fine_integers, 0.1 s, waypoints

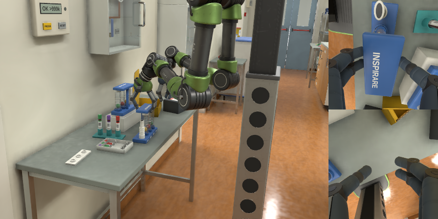R 394 -305 142, 3 -13 -99, -31 -94 11, 39, tips 0 -28 145, 12 27 146, -12 27 146. L 412 -56 144, -4 -4 -100, 100 6 -4, 52, tips 0 32 144, 12 -37 146, -12 -37 146. Base. Camera -165 1354 593, 31 -91 -28, -94 -33 3
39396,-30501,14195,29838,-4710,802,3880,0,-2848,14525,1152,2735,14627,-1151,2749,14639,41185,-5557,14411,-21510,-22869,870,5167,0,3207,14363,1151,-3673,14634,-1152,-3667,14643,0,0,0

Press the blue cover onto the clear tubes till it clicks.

39619,-30617,14073,29795,-4703,796,3852,0,-2794,14530,1152,2744,14620,-1151,2837,14615,41064,-5536,14539,-21420,-22618,837,3778,0,-699,12713,1151,41,13471,-1152,48,13477,47,-42,-3
